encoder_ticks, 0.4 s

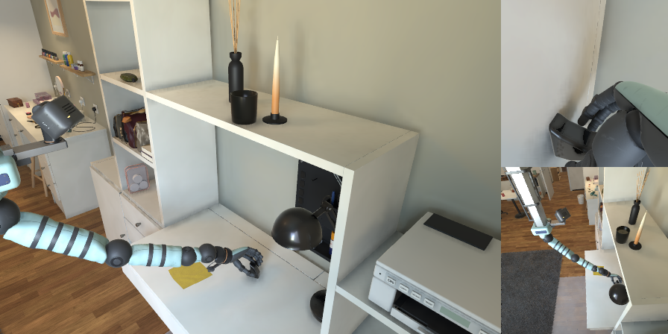R joints 27 49 33 -6 -19 -68, 733 -367 35, 37 -73 -57, 89 46 0, 46, tips 15 16 124, 23 78 126, 5 77 125, -14 78 122, -34 77 109. Torso joints 178. Base. Camera -12 -1134 1056, 61 65 -45, 73 -68 0
2356,2605,2422,1974,1829,1272,46,15,16,124,23,78,126,5,77,125,-14,78,122,-34,77,109,178,0,0,2048

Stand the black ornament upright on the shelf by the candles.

2356,2605,2422,1975,1829,1272,33,15,22,124,22,68,126,5,69,125,-13,70,122,-33,69,109,178,0,0,2048
